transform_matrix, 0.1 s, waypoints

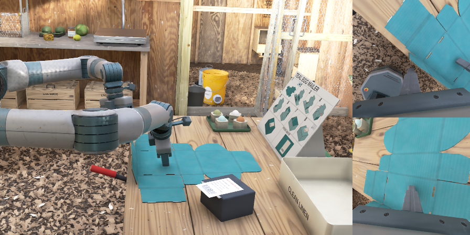R 684 -52 867, 18 47 -87, -3 -88 -48, 0. L 540 115 883, 13 -21 -97, 68 -69 24, 0. Base. Camera 443 -1368 1510, 19 92 -33, 98 -18 5
right matrix: 0.982 -0.035 0.185 0.684 -0.119 -0.877 0.466 -0.052 0.146 -0.480 -0.865 0.867; gripper: 0.000
left matrix: 0.721 0.682 0.126 0.540 0.691 -0.691 -0.212 0.115 -0.057 0.240 -0.969 0.883; gripper: 0.000
base: 0.000 0.000 0.000

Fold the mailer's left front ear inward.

right matrix: 0.984 -0.039 0.172 0.682 -0.114 -0.886 0.450 -0.052 0.135 -0.463 -0.876 0.855
left matrix: 0.834 0.539 0.115 0.572 0.551 -0.806 -0.214 0.131 -0.022 0.242 -0.970 0.884
